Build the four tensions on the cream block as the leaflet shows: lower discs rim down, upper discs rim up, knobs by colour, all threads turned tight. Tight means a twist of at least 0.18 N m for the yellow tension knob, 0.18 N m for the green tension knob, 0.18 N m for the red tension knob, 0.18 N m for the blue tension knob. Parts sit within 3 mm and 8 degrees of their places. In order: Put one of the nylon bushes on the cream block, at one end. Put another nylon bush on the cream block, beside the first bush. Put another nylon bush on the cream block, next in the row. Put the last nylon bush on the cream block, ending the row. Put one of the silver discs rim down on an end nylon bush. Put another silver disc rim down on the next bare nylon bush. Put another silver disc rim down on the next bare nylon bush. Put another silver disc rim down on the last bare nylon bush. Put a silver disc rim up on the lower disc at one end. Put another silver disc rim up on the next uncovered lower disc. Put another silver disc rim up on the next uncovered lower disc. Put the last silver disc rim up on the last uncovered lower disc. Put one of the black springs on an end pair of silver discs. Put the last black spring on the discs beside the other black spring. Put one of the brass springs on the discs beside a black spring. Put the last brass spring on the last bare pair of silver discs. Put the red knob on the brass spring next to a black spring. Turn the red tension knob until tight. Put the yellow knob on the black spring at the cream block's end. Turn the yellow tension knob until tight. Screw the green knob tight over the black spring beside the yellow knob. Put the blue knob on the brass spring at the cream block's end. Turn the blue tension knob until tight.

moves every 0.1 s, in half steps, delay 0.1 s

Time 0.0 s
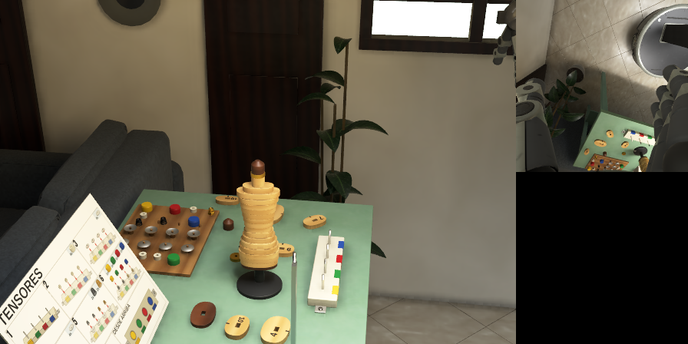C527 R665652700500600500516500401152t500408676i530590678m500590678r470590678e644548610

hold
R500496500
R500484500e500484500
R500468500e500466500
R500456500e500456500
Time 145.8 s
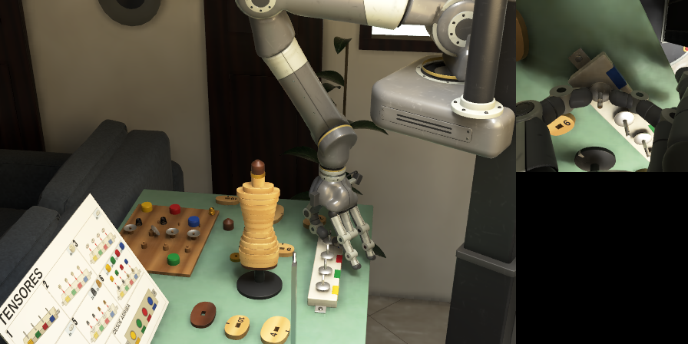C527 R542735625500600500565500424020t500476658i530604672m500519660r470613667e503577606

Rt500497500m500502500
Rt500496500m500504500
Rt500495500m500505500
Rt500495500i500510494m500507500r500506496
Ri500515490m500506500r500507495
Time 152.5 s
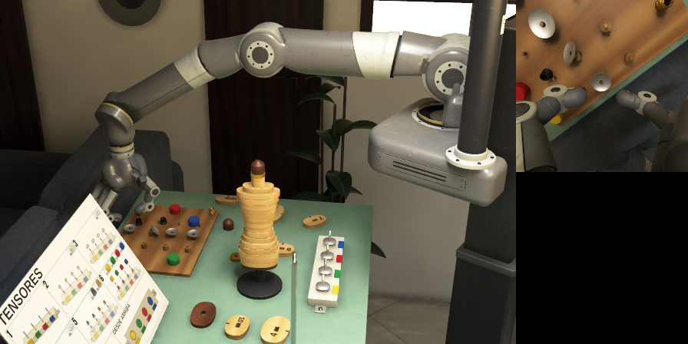C527 R418728645500600500418500443036t500469658i530622659m500528660r470623659e504615626

R500518500
R500534500
R500540500
R500534500
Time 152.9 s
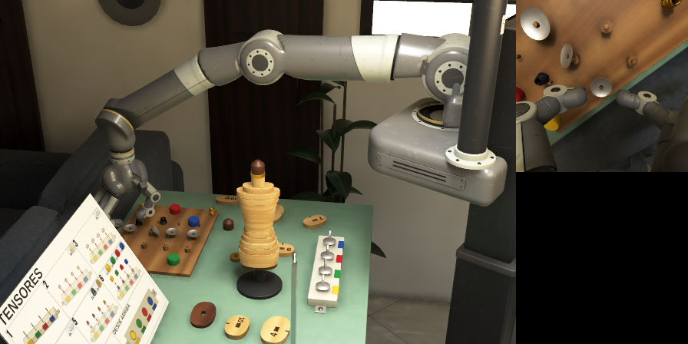C527 R418733645500600500418500443036t500469658i530622659m500528660r470623659e504619626

R502520501
R500506500
hold
R500500500
hold
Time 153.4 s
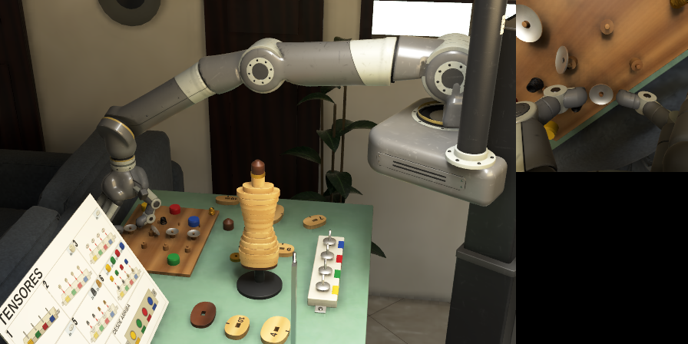C527 R418736645500600500418500443036t500469658i530622659m500528660r470623659e504624626

hold
hold
R500498500
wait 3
Rt500505500i500503498m500495500r500502498
hold
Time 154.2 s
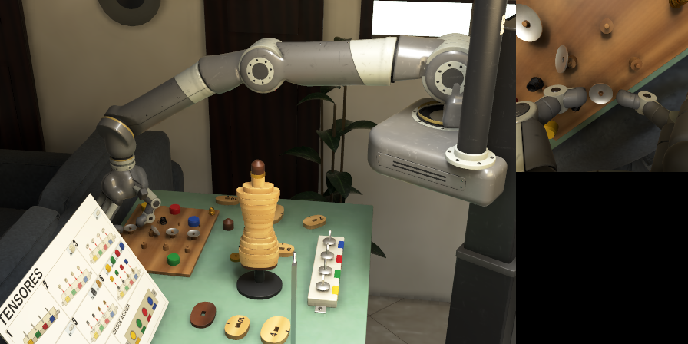C527 R418736645500600500418500443036t500469658i530622659m500528660r470623659e504624626

Rt500505500
Rt500504500m500495500
Rm500495500
Rt500503500
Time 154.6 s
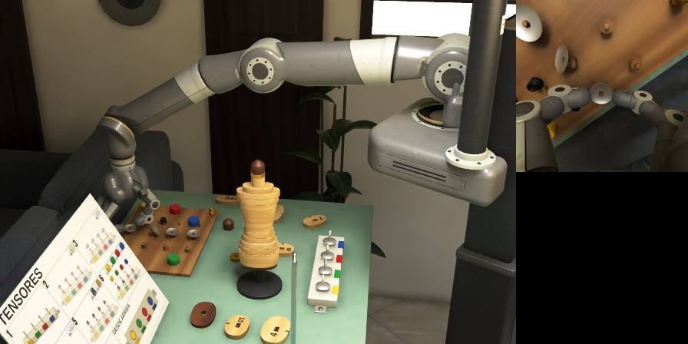C527 R418736645500600500418500443025t500474658i530624657m500523660r470622660e504624626

Rt500499499m500499499
Rt500501498i500496504m500496498r500500499
Ri500493506r500496503
Rt500503499i500493506m500495499r500495504
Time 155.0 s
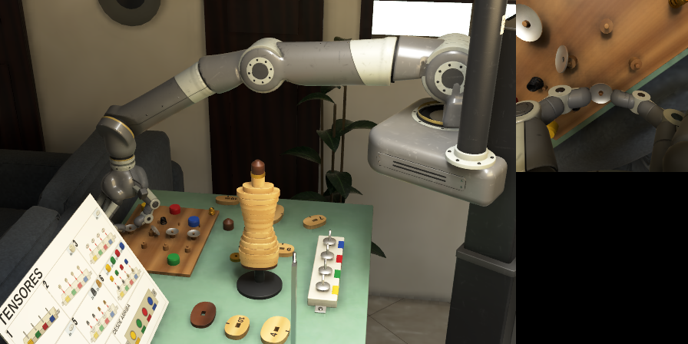C527 R418736645500600500418500443023t500474657i530624658m500521659r470620661e504623626

Ri500492506m500496499r500496503
Rt500503499i500492506m500496499r500498501
Ri500492506m500496499r500498501
R500498500t500504499i500492505m500495499r500499501
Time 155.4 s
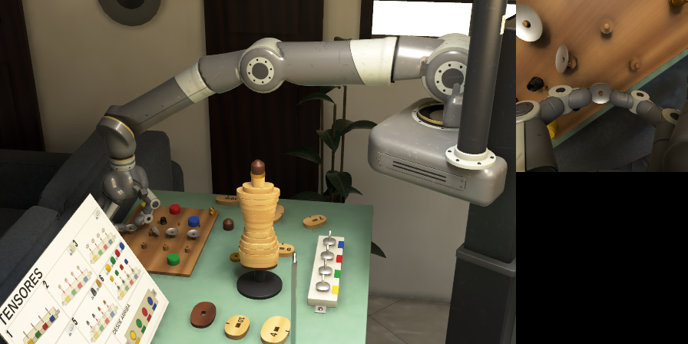C527 R418736645500600500418500443021t500475657i530614666m500520659r470610669e504623626

R500486500i500492505r500501500e501486503
R500470500i500492505m500495498r500502499e502468501
R500454500i500492505e500454500
R502450501i500493504m500494497r500499501e500448500
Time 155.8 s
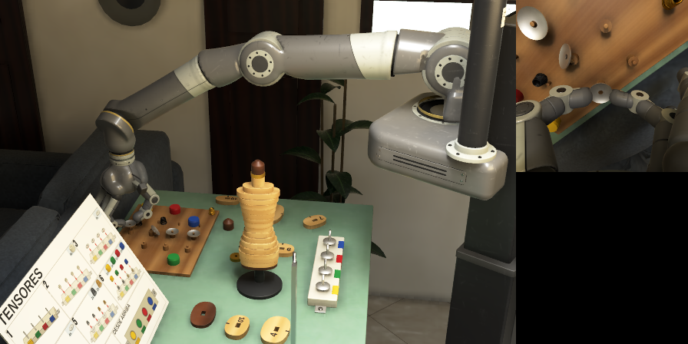C527 R418731645500600500418500443021t500476658i530605672m500520660r470609670e504620626

R499458502e501458498
R500466500e500468500
R501468498e500470500
R500464500i500498501r500501499e502464501
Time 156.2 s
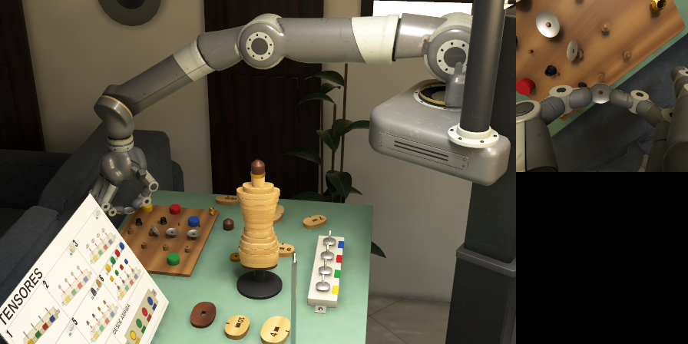C527 R418722645500600500418500443020t500476658i530599675m500519660r470606671e504610626

R502464501e500464500
R502462501e500462500
R500462500e500464500
R500472500e501474498
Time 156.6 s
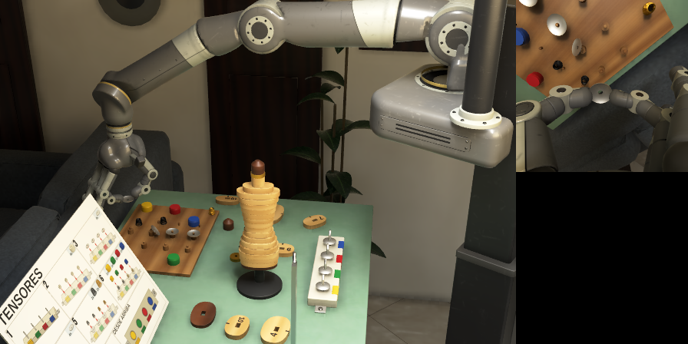C527 R418714645500600500418500443020t500476658i530598676m500519660r470603673e504602626

R500488500
hold
hold
hold
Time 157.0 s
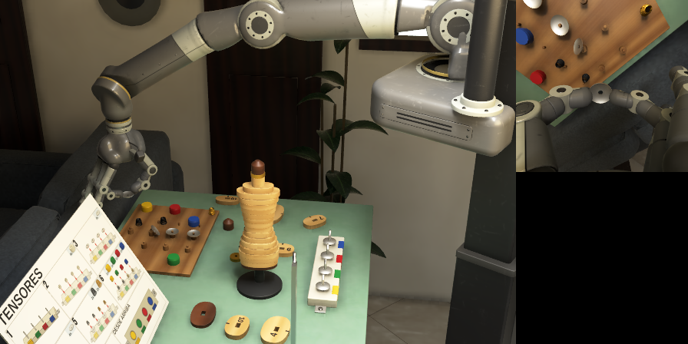C527 R418712645500600500418500443020t500476658i530598676m500519660r470603673e504599626

hold
R516498502500496500500
R535498504500492500500
R552496504500486500500
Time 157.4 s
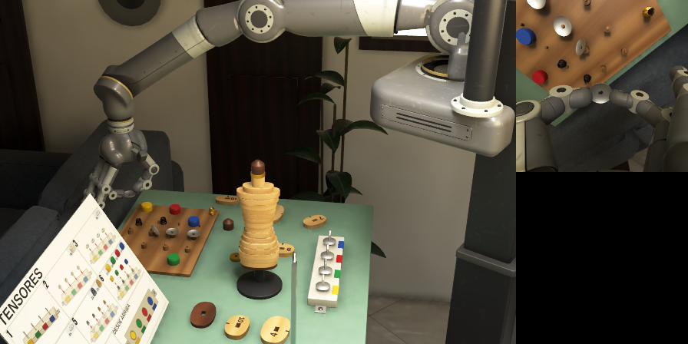C527 R420712645500600500419500441020t500476658i530598676m500519660r470603673e504596626

R566496505500482500500
R579496505500478500500
R593496506500476500500
R602496505500474500500
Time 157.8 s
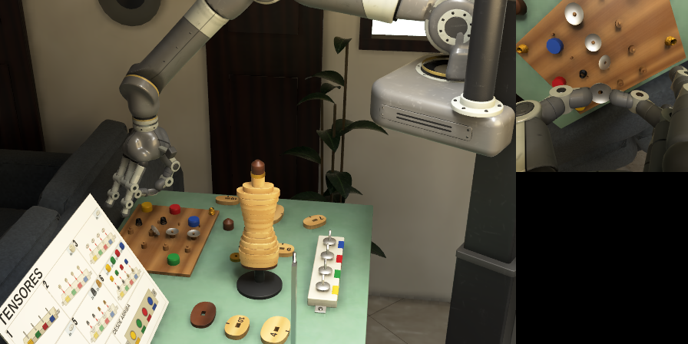C527 R435711646499600500429500430020t500476658i530598676m500519660r470603673e507578631

R604496506499472497500
R605496504499472497500
R603496503501474498500
R603496503501474498500
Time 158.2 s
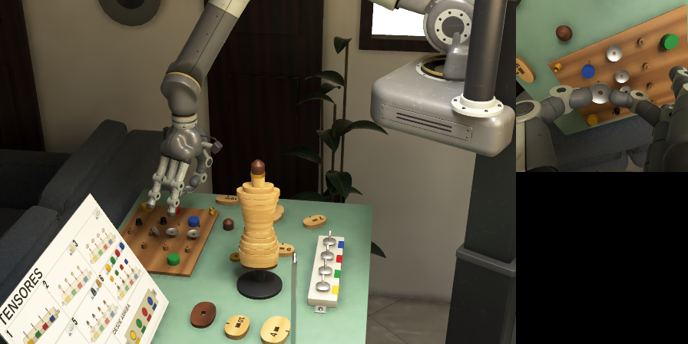C527 R458710647499600500445499416020t500476658i530598676m500519660r470603673e514561637

R604498501499474497500
R603498499499474497500
R601498498501474498500
R601498496501476498500
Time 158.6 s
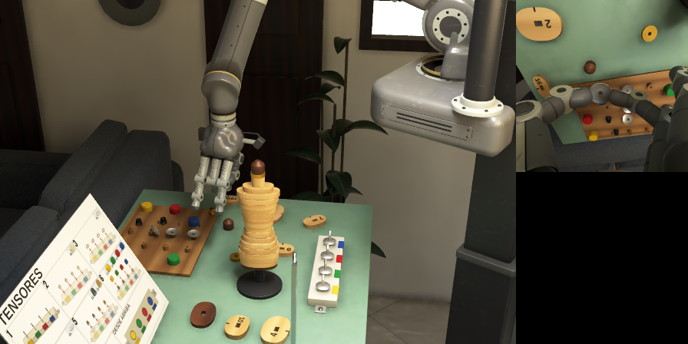C527 R481709647499600500463500407019t500476658i530598676m500519659r470603673e520551641

R603498492499476497500
R602500488499476497500
R600502481500478500500
R597502471500482500500
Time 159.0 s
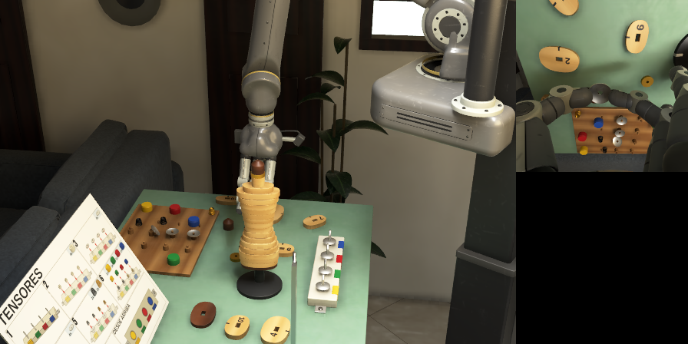C527 R504709645500600500482500402019t500476658i530598676m500518659r470603673e525544642

R595504462501484498500
R589506453501488498500
R582508443501494498500
R572510430501500498500e466520424
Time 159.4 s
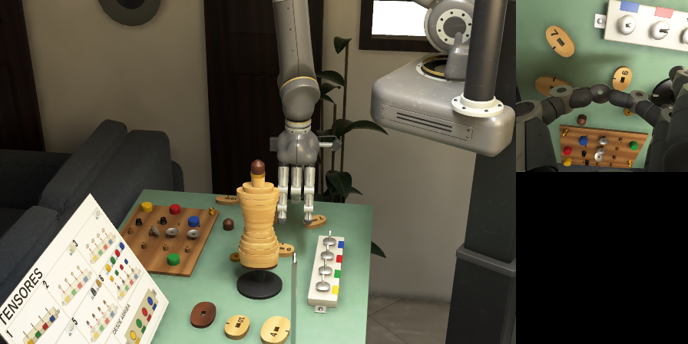C527 R524710636499600500492500400019t500476658i530598676m500518659r470603673e521542632

R561512420501506498500
R548514413501516498500
R535516408500524500500
R520516409500530500500
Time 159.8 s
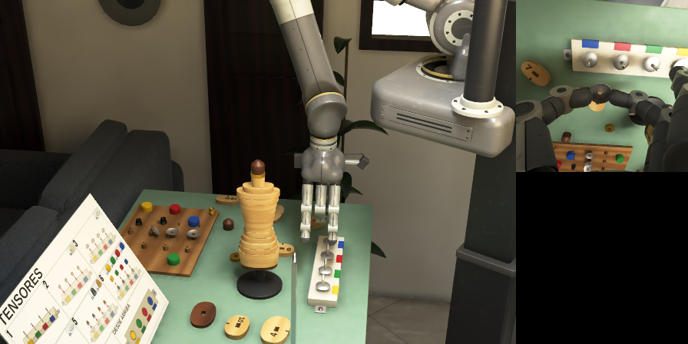C527 R537713618500600500484500401019t500476658i530598676m500518659r470603673e514548614

R510516414500532500500
R499516421498534499500
R494516428498534499500
R490514433500534500500
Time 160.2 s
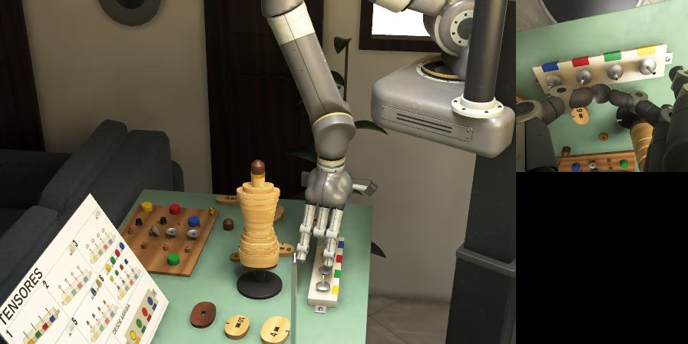C527 R538717599500600500459500409019t500476658i530598676m500518659r470603673e510553599

R490514435500534500500
R488518440498534499500
R487520447497530501500
R487520459497524501500
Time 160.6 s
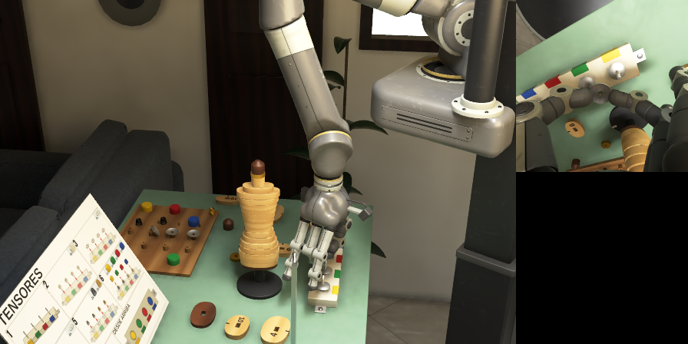C527 R536721585500600500436500423019t500476658i530598676m500518659r470603673e510556589

R491520471500516500500
R495514483500508500500
hold
hold
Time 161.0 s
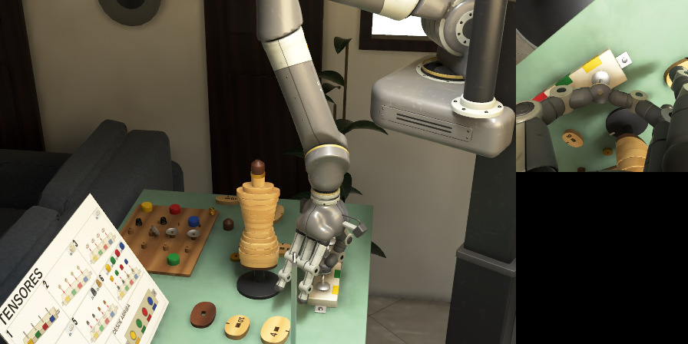C527 R534724580500600500429500430019t500476658i530598676m500518659r470603673e509560584

hold
hold
R500500500
R500502500
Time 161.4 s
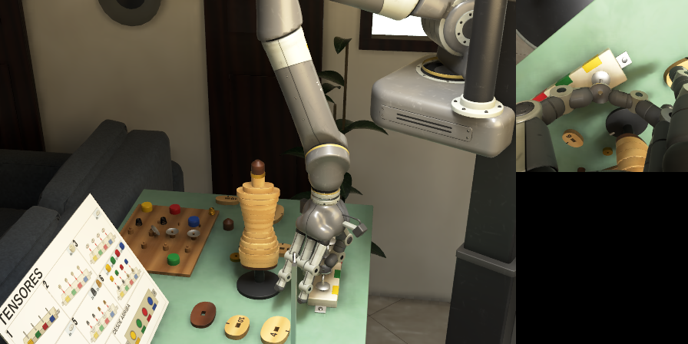C527 R534724580500600500429500430019t500476658i530598676m500518659r470603673e509560585

R498504499
R501508498
R500510500
R500510500
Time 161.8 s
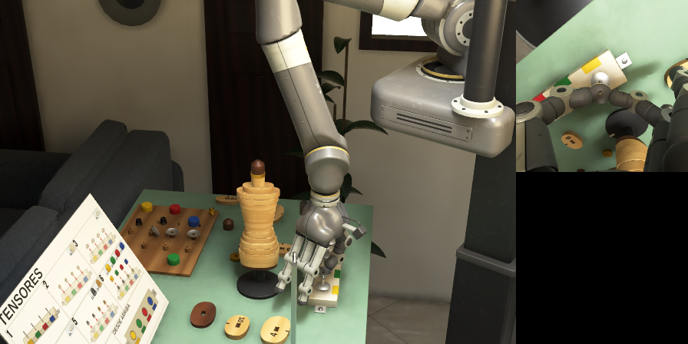C527 R534726579500600500429500430019t500476658i530598676m500518659r470603673e508561584

R500510500
R500510500
R500510500
R500510500
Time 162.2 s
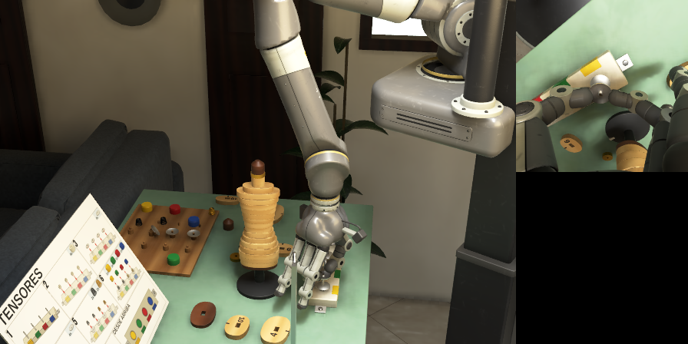C527 R534728579500600500429500430019t500476658i530598676m500518659r470603673e508563584

R500510500
R500510500
R499510502
R499510502
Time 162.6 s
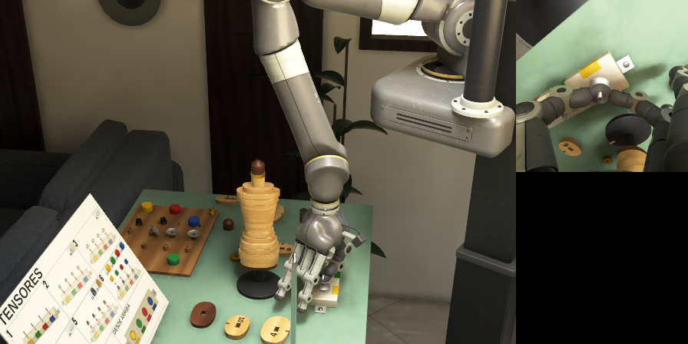C527 R534730579500600500429500430019t500476658i530598676m500518659r470603673e507566584

R500510500
R500510500
R502508501500502500500
R502502501
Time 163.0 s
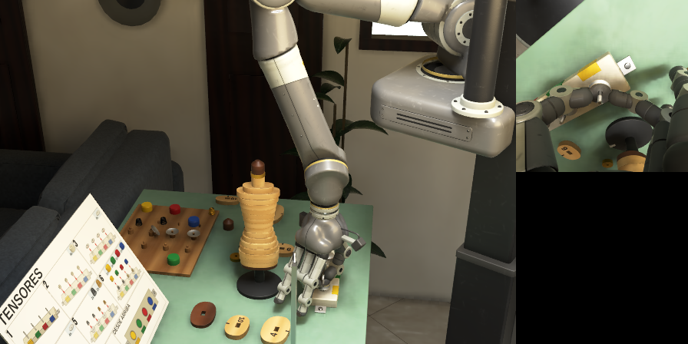C527 R534733580500600500429500430019t500476658i530598676m500518659r470603673e506569584

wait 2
Ri500499500m500496498r500506496
R500500500t500501499m500498499r500502499
Rt500499500i500501500m500501500r500501500
Rt500498500i500501500m500502500
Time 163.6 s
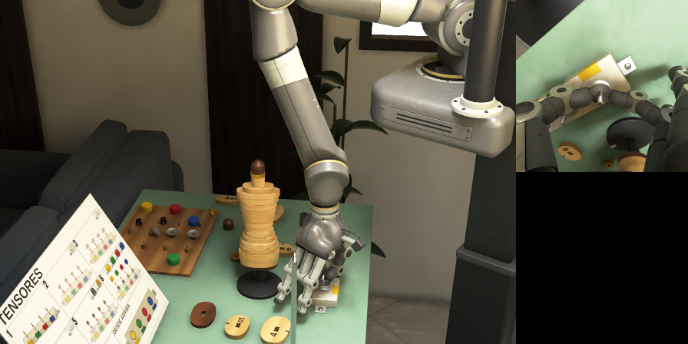C527 R534733580500600500428500430019t500476658i530596676m500519659r470604673e506569584

Rt500497500m500503500r500499500
Rt500496500i500501499m500505500r500501500
Rt500495500i500513492m500508500r500511493
Ri500520487r500515490
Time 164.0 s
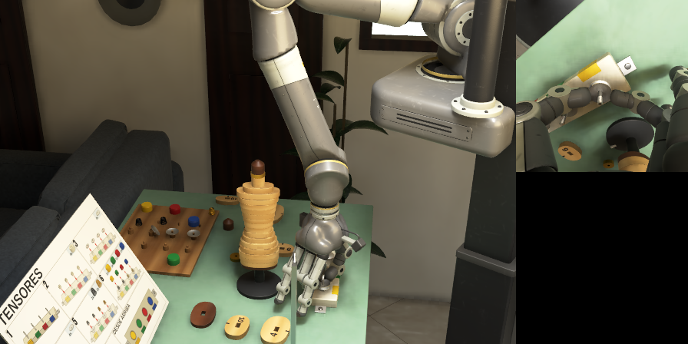C527 R534733580500600500428500430024t500473658i530598676m500521659r470603673e506569584

Ri500520487r500516488
Ri500515489r500511491
Ri500509493r500508493
Ri500506495r500508493
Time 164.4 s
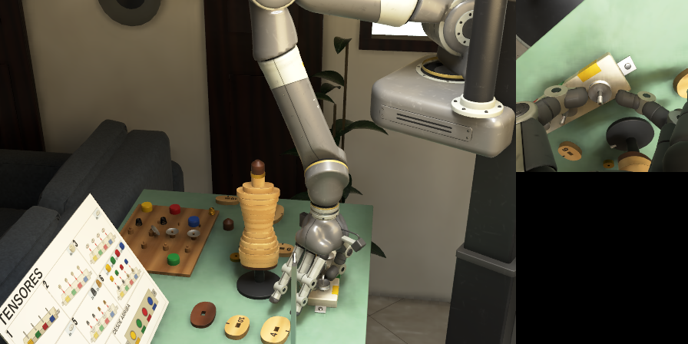C527 R534733580500600500428500430034t500470658i530619662m500528660r470617663e506569584

Rr500505496
Rr500505496
hold
hold
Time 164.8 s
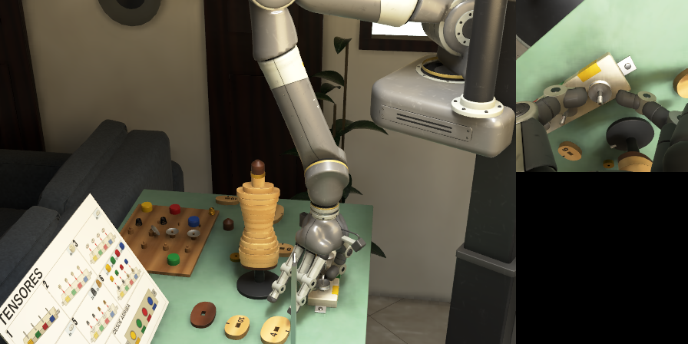C527 R534733580500600500428500430035t500469658i530625657m500528660r470623658e506569584

hold
R500488500r500502498
R500470500
R504458512500492500500
R507456528500482500500
R513464552500470500500r500503497
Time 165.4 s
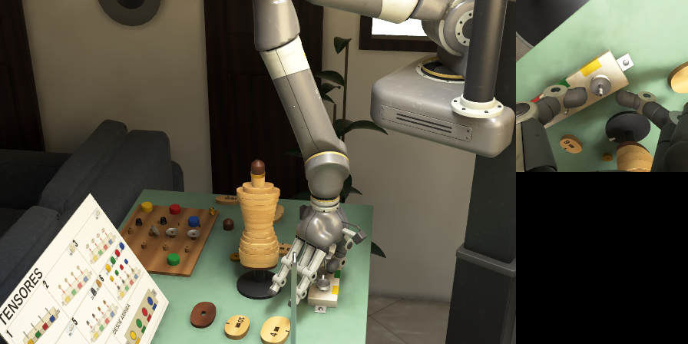C527 R534727581500600500430500429035t500469658i530625657m500528660r470623659e508563585

R519476577500458500500e499482555
R520486597500450500500e496494571
R521494607500446500500e495502573
R518498615500446500500e496506575
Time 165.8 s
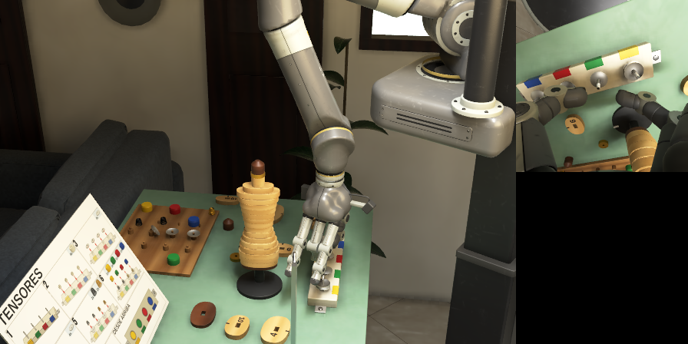C527 R538721596500600500455500411035t500469658i530625657m500528660r470622659e508558596

R515500622500448500500e500508583
R505504629502460501500e507504594
R489506630502474501500
R471506617501496498500
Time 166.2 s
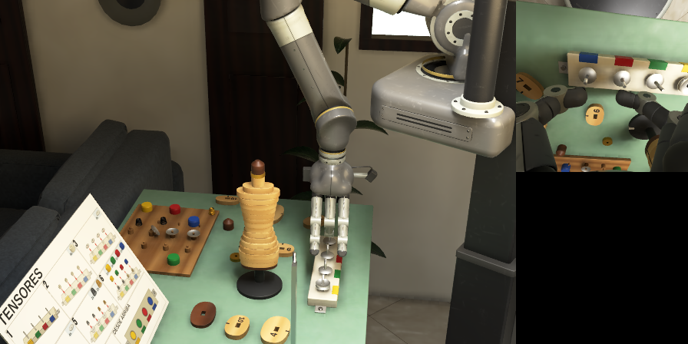C527 R540721623499600499492499400035t500469658i530625657m500528660r470622659e509559616

R450506599501520498500
R436504572502540501500
R430506547502552501500
R429506526500556500500
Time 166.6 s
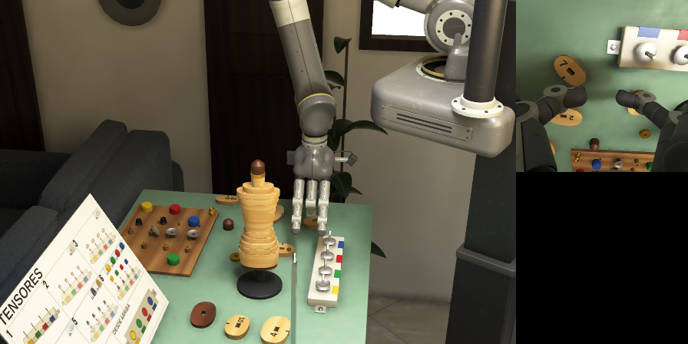C527 R531723645500600500481500402035t500469658i530625657m500528660r470622659e517556639

R429506513500556500500
R432504505500556500500
R435504498500554500500
R434504493500554500500
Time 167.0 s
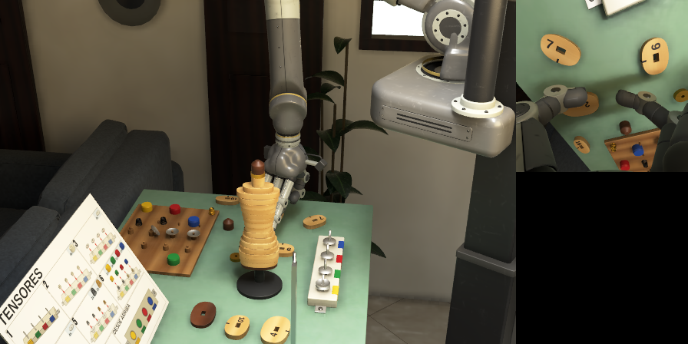C527 R515724649500600500441500419035t500469658i530625657m500528660r470622659e520556645

R435504491500556500500
R436504490499556502500
R438502490499554502500
R438500490500554500500
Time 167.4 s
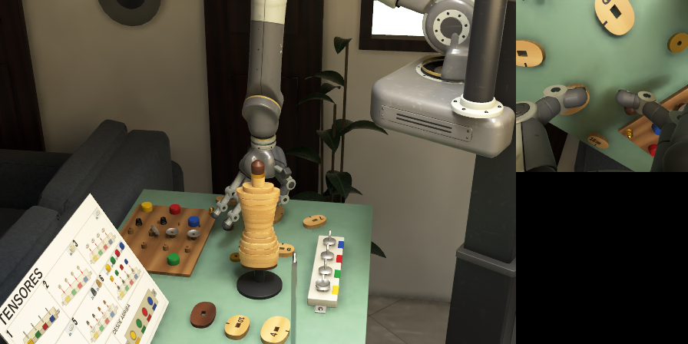C527 R501725648500600500412500452035t500469658i530625657m500528660r470622659e517559642

R436500488500554500500
R437500486500554500500
R437500486502554501500
R437500486502554501500
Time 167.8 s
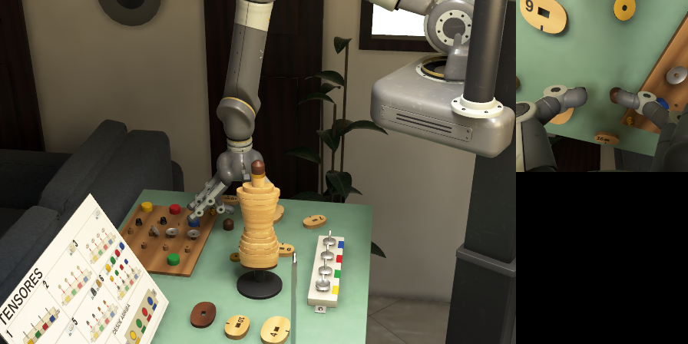C527 R487725645500600500400500493035t500469658i530625657m500528660r470622659e513561634

R437500486500554500500
R437500486499554502500
R437500486499554502500
R442504485500552500500
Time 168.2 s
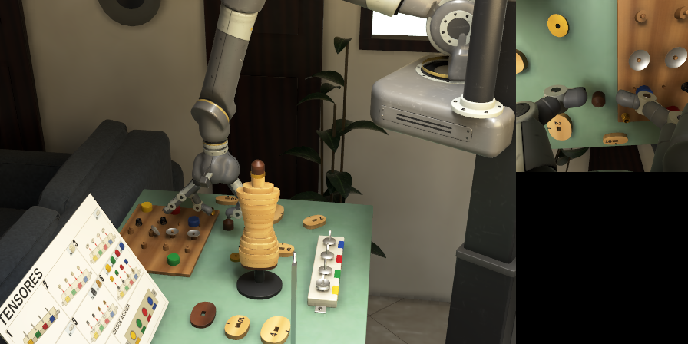C527 R472725642500600500406500535035t500469658i530625657m500528660r470622659e508566624

R445506487502548501500
R455510488502538501500
R469512493499526502500e489530473
R484512498499514502500e495518485
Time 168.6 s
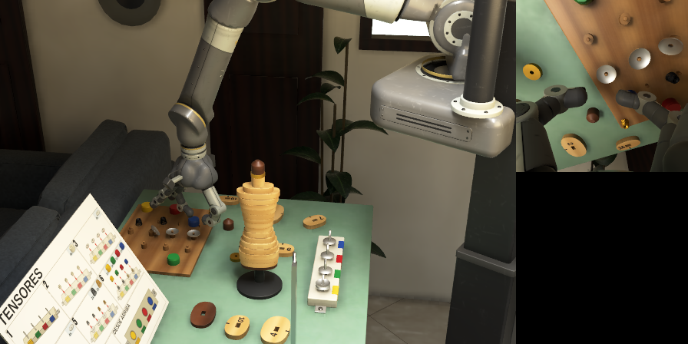C527 R460727639501600500425501567035t500469658i530625657m500528660r470622659e504572615

Re499504496
hold
hold
R500502500
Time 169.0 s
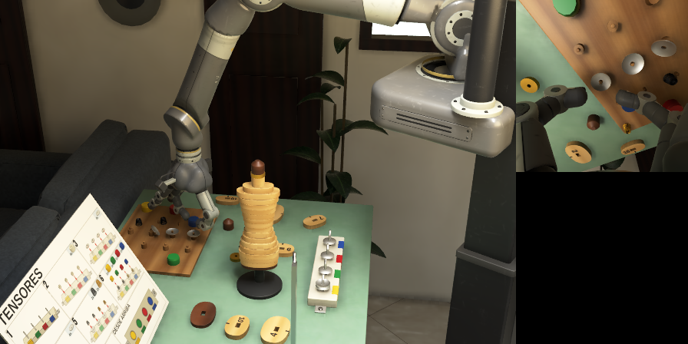C527 R458728638500600500430500571035t500469658i530625657m500528660r470622659e504575613

R499516497
R499530497502500501500
R499534497
R501532498
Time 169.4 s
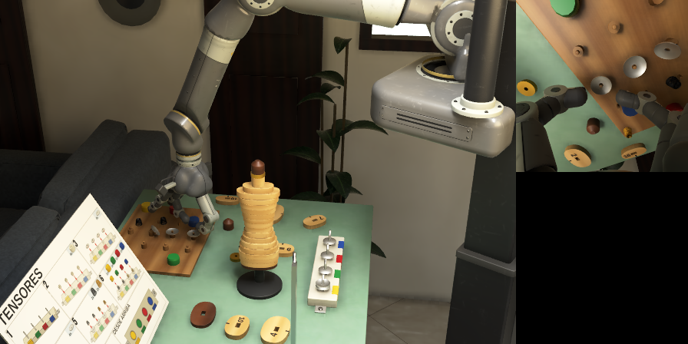C527 R458732638500600500430500571035t500469658i530625657m500528660r470622659e503578612

R500520500
hold
hold
hold
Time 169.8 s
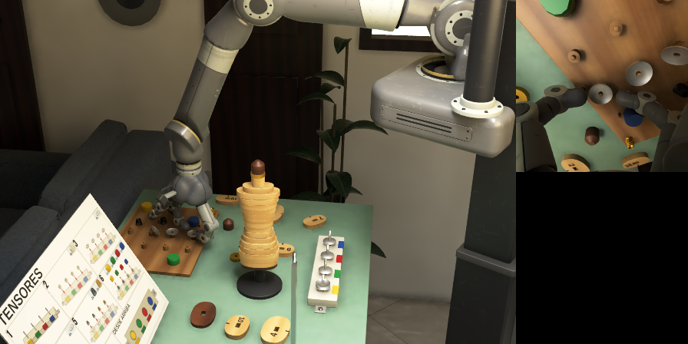C527 R458736638500600500430499571035t500469658i530625657m500528660r470622659e502582613

Rt500505500m500496500r500502498
hold
Rt500505500m500496500
Rt500504500m500496500r500503497
Rm500496500
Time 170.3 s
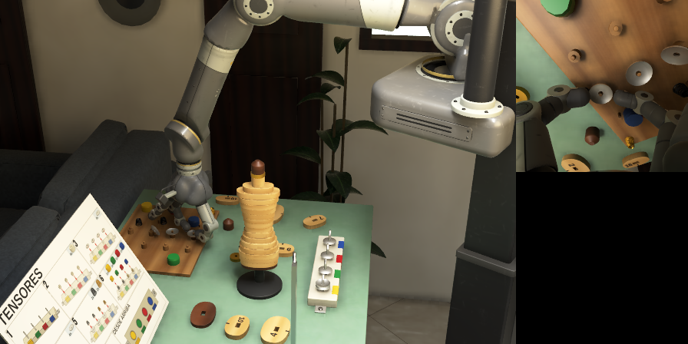C527 R458736638500600500430499571028t500473658i530625657m500524660r470621660e502582613

Rt500503500m500496501
Rt500499500m500499500
Rt500500499i500498501m500497499r500502498
Rt500501498i500494505m500496497r500498502
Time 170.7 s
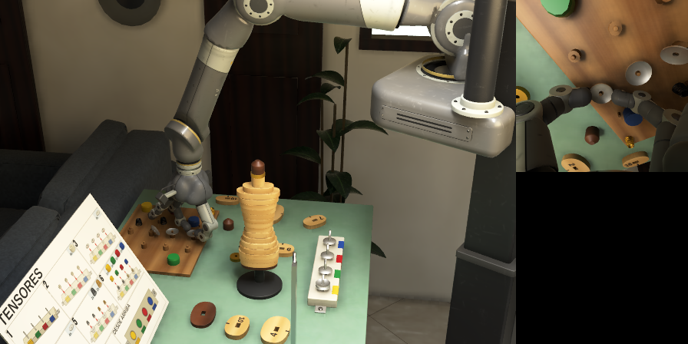C527 R458736638499600500430499571024t500475658i530625657m500522660r470621660e502582613

Rt500503499i500493506m500495498r500496503
Rt500503499i500492506r500495504
Ri500492506r500495504
Rt500503499i500492506m500495499r500492505
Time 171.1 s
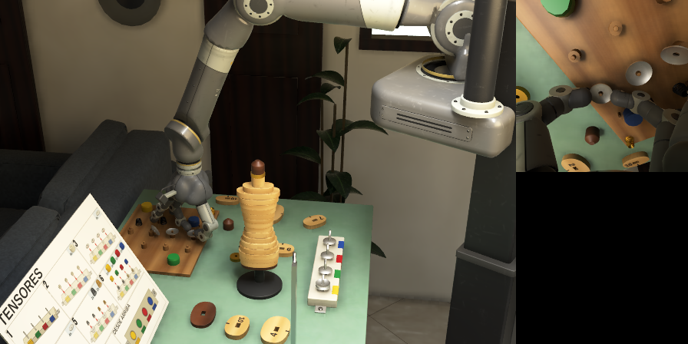C527 R458736638500600500430499571022t500475657i530616664m500521659r470616664e502582613

R502500501i500492505r500493505
R502494501t500504499i500492505m500495498
R500484500i500492505r500493504
R503472499i500492505r500494503
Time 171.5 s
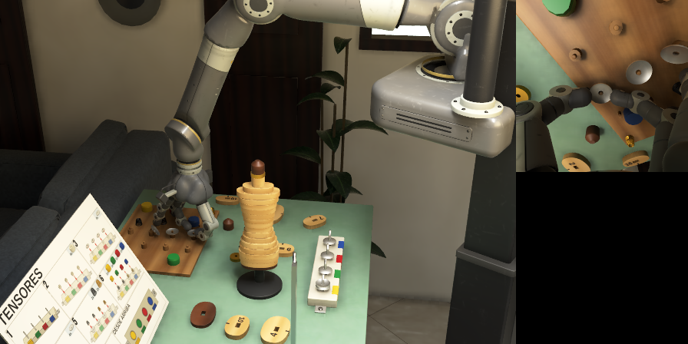C527 R458735638500600500430499571022t500475658i530607670m500521660r470609669e503581613

R513466500500498500500i500492504r500495503
R537466503501492498500i500495503r500495503
R567468503499486497500i500497501r500494503
R588476504498482499500i500497501r500496502
